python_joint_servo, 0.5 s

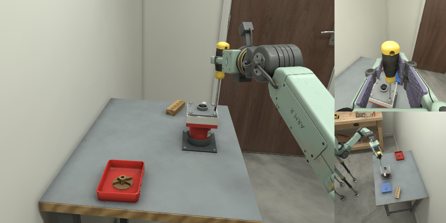R joints -41 100 58 116 64 37 2, 612 -344 291, 11 -97 -23, -99 -11 0, 32. Torso joints 493. Base. Camera 835 364 473, -10 -90 -43, -100 9 4
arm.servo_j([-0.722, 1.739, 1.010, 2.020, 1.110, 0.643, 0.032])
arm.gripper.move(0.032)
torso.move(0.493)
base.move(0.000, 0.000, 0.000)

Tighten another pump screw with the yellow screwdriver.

arm.servo_j([-0.729, 1.716, 1.035, 2.042, 1.124, 0.633, 0.047])
arm.gripper.move(0.000)
